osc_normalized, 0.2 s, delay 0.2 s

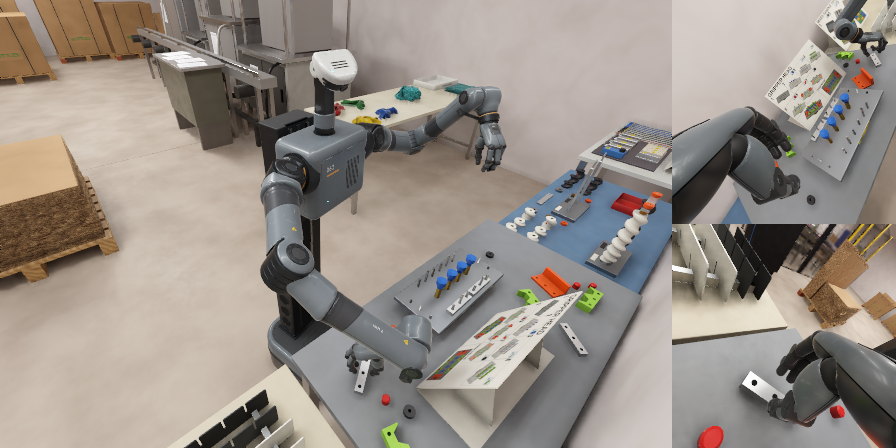R 463 -319 57, 0 0 -100, -93 -36 0, 32, tips 17 22 124, 26 71 125, 6 71 125, -13 40 67. L 451 378 409, 1 0 -100, -77 64 0, 32, tips 17 -22 123, 26 -71 124, 6 -71 125, -13 -40 66. Base. Camera 662 -725 898, -48 63 -61, 78 62 2

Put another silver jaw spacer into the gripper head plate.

[0.000, 0.000, 0.000, 0.000, 0.000, 0.000, 0.33, 0.000, 0.000, 0.000, 0.000, 0.000, 0.000, 0.000, 0.000, 0.000, 0.000, 0.000, 0.000, 0.000, 0.000, 0.000, 0.000, 0.000, 0.000, 0.33, 0.000, 0.000, 0.000, 0.000, 0.000, 0.000, 0.000, 0.000, 0.000, 0.000, 0.000, 0.000, 0.000, 0.000, 0.000]
